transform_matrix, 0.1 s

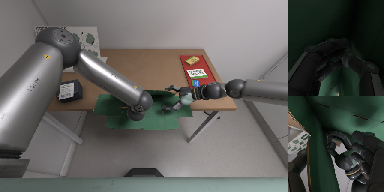R 509 -120 881, 21 80 -57, -92 -3 -38, 68, tips 0 -48 145, 23 38 146, 0 37 146, -23 38 146. L 544 30 819, 72 1 -69, 69 0 72, 0, tips 0 11 143, 23 11 139, 0 0 143, -23 11 139. Base. Head 0 52. Camera 126 -2 1406, 61 0 -79, 0 -100 0
right matrix: 0.319 -0.924 0.211 0.509 -0.604 -0.027 0.797 -0.120 -0.730 -0.382 -0.566 0.881; gripper: 0.068; thumb: 0.000 -0.048 0.145; index: 0.023 0.038 0.146; middle: 0.000 0.037 0.146; ring: -0.023 0.038 0.146
left matrix: -0.003 0.691 0.723 0.544 1.000 -0.002 0.007 0.030 0.006 0.723 -0.691 0.819; gripper: 0.000; thumb: 0.000 0.011 0.143; index: 0.023 0.011 0.139; middle: 0.000 0.000 0.143; ring: -0.023 0.011 0.139
base: 0.000 0.000 0.000
head: -0.003 0.909

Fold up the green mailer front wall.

right matrix: 0.301 -0.934 0.192 0.505 -0.607 -0.032 0.794 -0.120 -0.735 -0.356 -0.577 0.873; gripper: 0.052; thumb: 0.000 -0.028 0.144; index: 0.023 0.038 0.147; middle: 0.000 0.038 0.147; ring: -0.023 0.038 0.147
left matrix: -0.008 0.704 0.710 0.546 1.000 0.002 0.009 0.031 0.005 0.710 -0.704 0.809; thumb: 0.000 -0.019 0.123; index: 0.023 0.013 0.138; middle: 0.000 0.010 0.137; ring: -0.023 0.012 0.138
